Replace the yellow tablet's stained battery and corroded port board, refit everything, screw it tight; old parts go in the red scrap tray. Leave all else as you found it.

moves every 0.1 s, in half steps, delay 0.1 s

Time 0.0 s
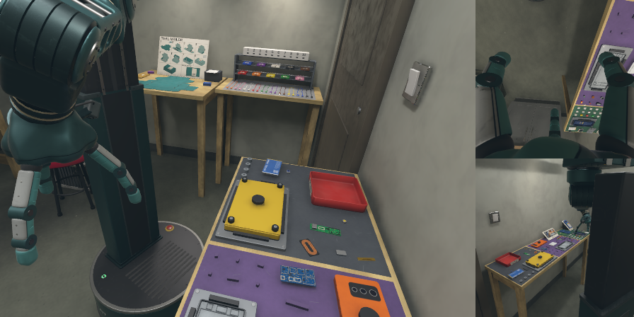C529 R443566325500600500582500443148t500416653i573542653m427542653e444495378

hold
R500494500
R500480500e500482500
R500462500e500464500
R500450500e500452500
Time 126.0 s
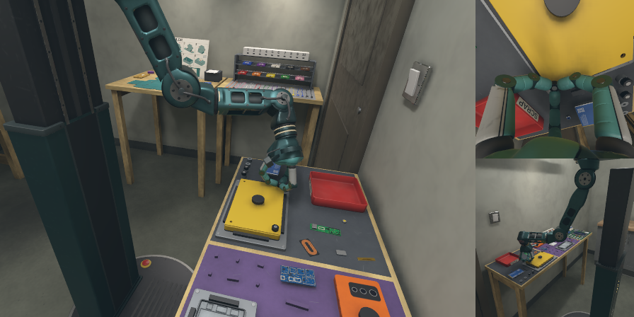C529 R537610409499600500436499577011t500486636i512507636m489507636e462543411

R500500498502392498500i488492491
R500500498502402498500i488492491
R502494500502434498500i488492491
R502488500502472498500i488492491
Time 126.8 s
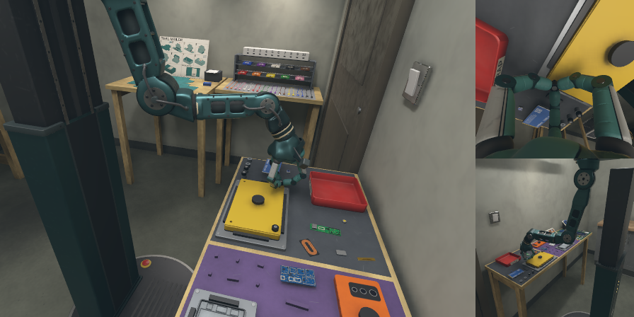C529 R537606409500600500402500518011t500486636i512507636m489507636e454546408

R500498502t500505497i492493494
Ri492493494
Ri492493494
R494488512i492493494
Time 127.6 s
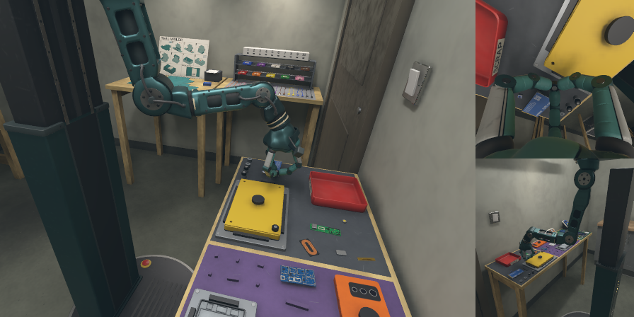C529 R530602422500600500402500518011t500486636i512507636m489507636e449546409

R450500595500502500500i492493494m507495494
R450502595t500506496i492493493m508495494
R452502595i492493493
R454514586i492493494
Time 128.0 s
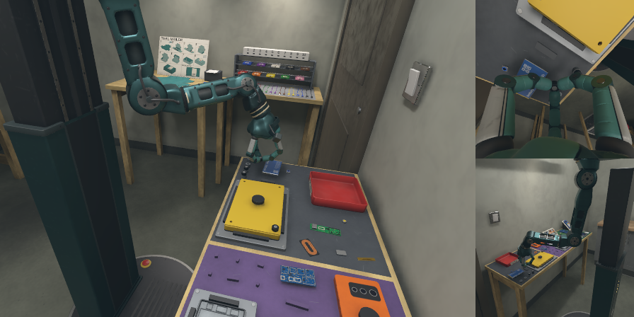C529 R520603441500600500402500519011t500486636i512507636m489507636e445547412

R461530572i492493494m507495494
R475536544i492493494m507495494
R490536519i492493494
R499524504i492493494
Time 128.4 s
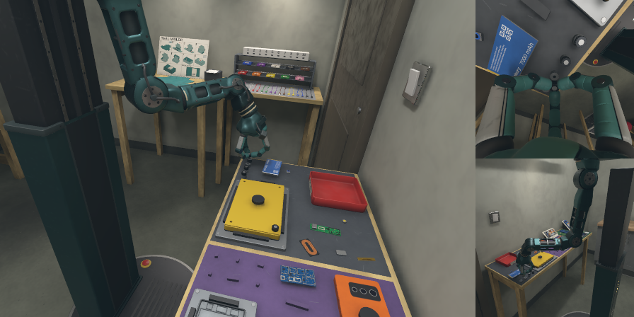C529 R515610449500600500402500519011t500486636i512507636m489507636e445547414

R500510500i492493494
Ri492493494
Ri492493494
Ri492493494
R500508500i492493494
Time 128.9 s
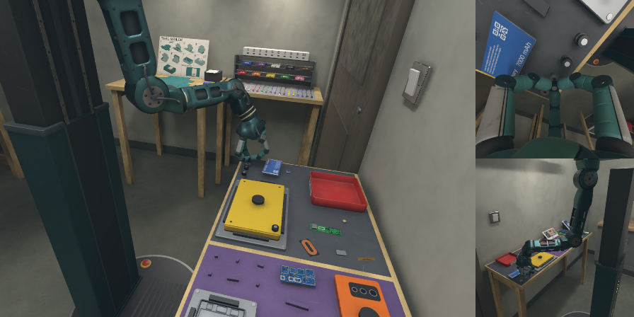C529 R515610449500600500402500519011t500486636i512507636m489507636e445547414

R500520500i492493494m507495495
R500524500i492493494m507495495
R500520500i492493494m507495495
R500512500i492493494m507495495
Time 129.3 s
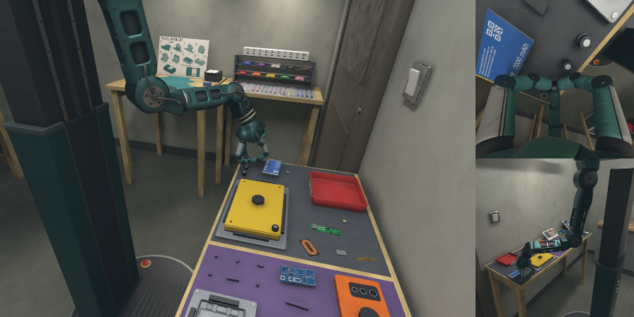C529 R515614449500600500402500519011t500486636i512507636m489507636e445547414

Ri492493494m507495495
Ri492492493m508494493
Ri492493493m508495494
Ri492493494m507495495
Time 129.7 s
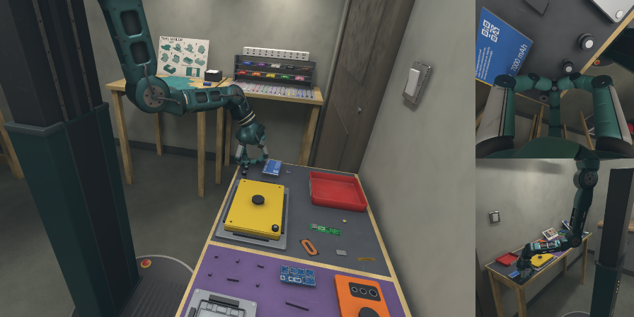C529 R515615449500600500402500519011t500486636i512507636m489507636e446547414

Ri492493494m507495495
Rt500503498i495495497m504497497
Rt500501500i499499500m501499500
Rt500499500i501500500m499500500
Rt500499500i501501500m499501500
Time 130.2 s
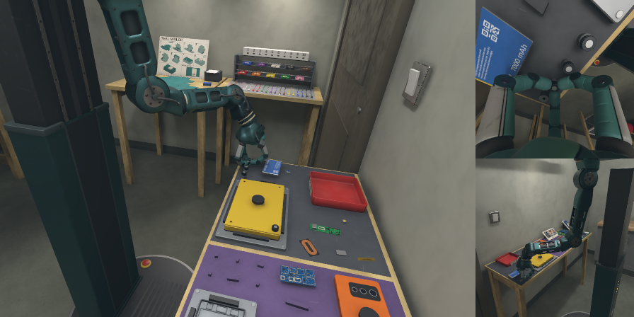C529 R515615450500600500402500519014t500484636i513508637m487507636e446547414

Rt500498499i502501499m498501499
Rt500497500i502501500m498501500
Rt500494500i506503500m495503500
Rt500496501i504503500
hold
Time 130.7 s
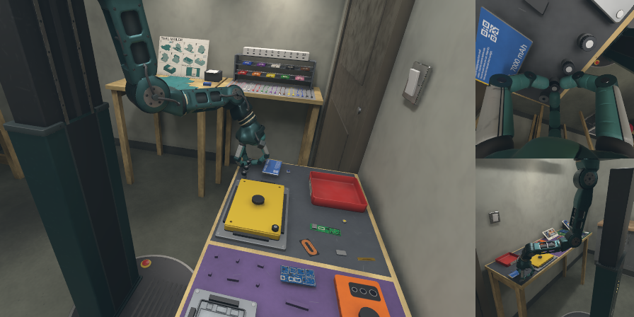C529 R515615449500600500402500519024t500479636i518510637m483510636e446547414

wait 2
R500498502m499500501
R500492500
R500478500
R502462489500502500500
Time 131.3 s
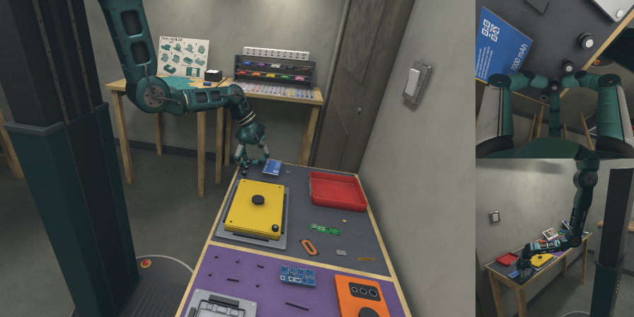C529 R515613450500600500402500519026t500479637i518511636m482511637e445547414

R507444466500506500500
R509444439500512500500
R513466411500516500500
R515488394498518500500
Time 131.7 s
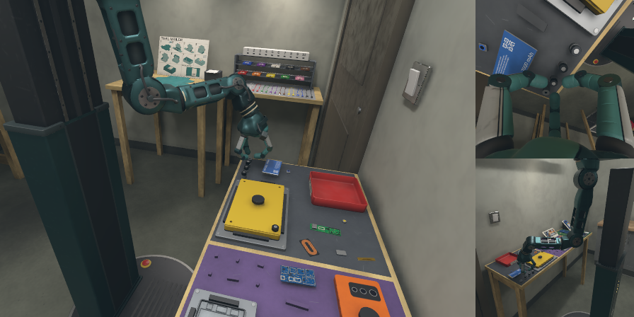C529 R517604441500600501403500525026t500479636i518511636m482511637e442547410

R516500388498520500500
R516500388500520500500
R516500388500520500500
R516500388498520500500
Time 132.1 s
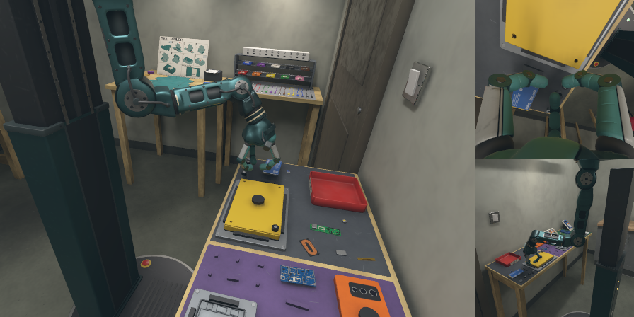C529 R520603418500600501407499538026t500479636i518511636m482511637e440548408

R518500387498520498500
R518500387498520498500
R518500387498520500500
R516500390498520500500
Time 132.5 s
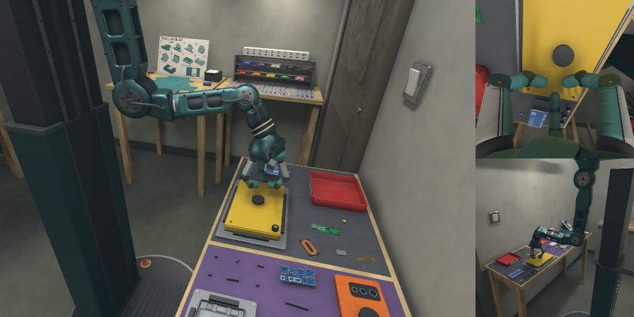C529 R524603391500600501415499552026t500479636i518511636m482511637e443547406

R516500390498520500500
R515504394498518498500
R514514407498516498500
R511526428498512500500
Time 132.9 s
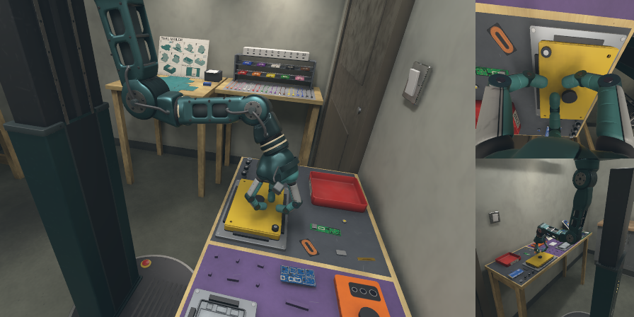C529 R527605369500600500423500563026t500479637i518511636m482511637e451546401

R506532464498508500500
R502528489500518500500
R498516502500552500500
R500504502498586500500
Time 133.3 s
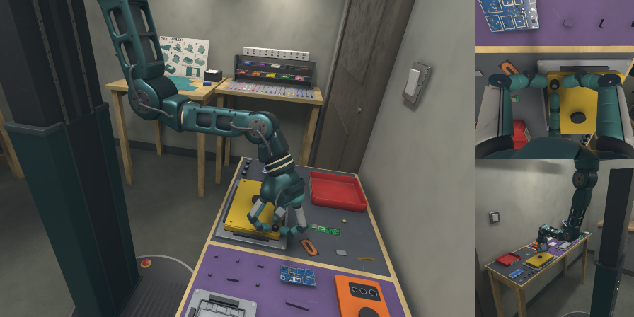C529 R528610364500600501430499572026t500479637i518511636m482511637e455545400

R502500502498604500500
R502498500498610500500
R502498500500612500500
R502500500500612500500
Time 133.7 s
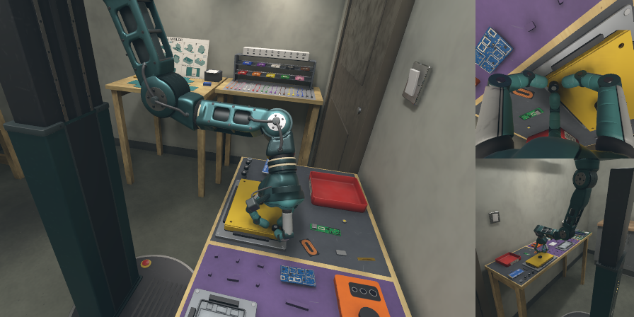C529 R528610364500600500497500600026t500479637i518511636m482511637e466542398

R502500500500612500500
R500498502500612500500
R500498500500612500500
R500500500500612502500
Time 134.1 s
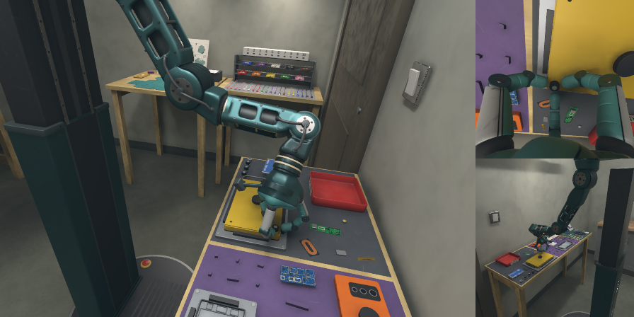C529 R528610365501600500570499571026t500479637i518511636m482511637e480534394

R502500498500612502500
R502498498500612500500
R500498498500612500500
R498500498500602500500
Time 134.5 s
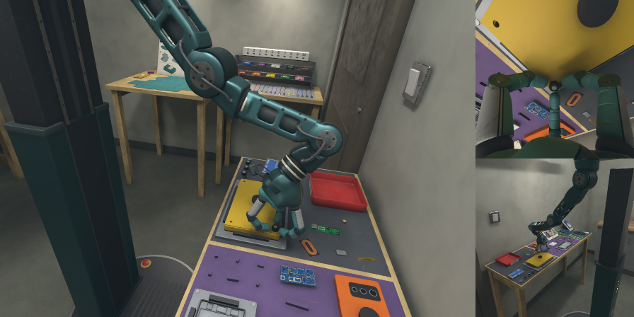C529 R528610365500600500599500489026t500479637i518511636m482511637e490525385

R498500498500564502500
hold
hold
hold
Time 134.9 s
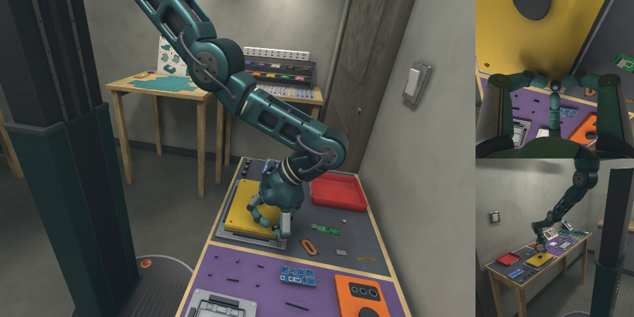C529 R528610364499600500592500461026t500479637i518511636m482511637e491522382

Rt500504500i497498500m503498500
Rt500505500i496498500m505497500
Rt500505500i496498500
Rt500504500i496497500m505497500
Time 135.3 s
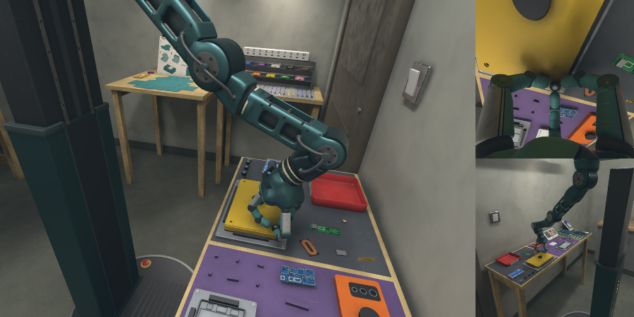C529 R528610364499600500592500461019t500483636i516509637m485509637e491522382

Rt500504500i496497500m505497500
Rt500504500i496497500m505497500
Rt500500499i499499499m502499498
Rt500505495i491495493m509495492
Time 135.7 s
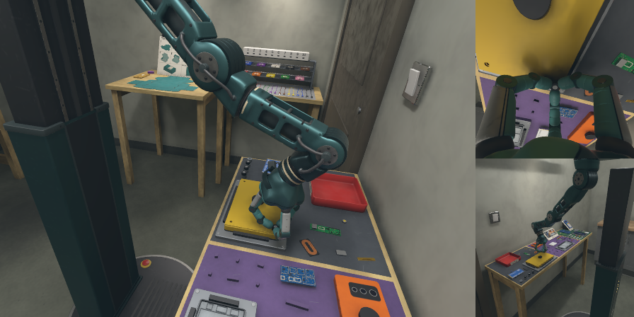C529 R528610364499600500592500462012t500486637i513508638m488507638e491522382

Rt500511491i484491486m516491485
Rt500514490i481489483m520489482
R500498502500490498500t500513491
R500498502500450498500
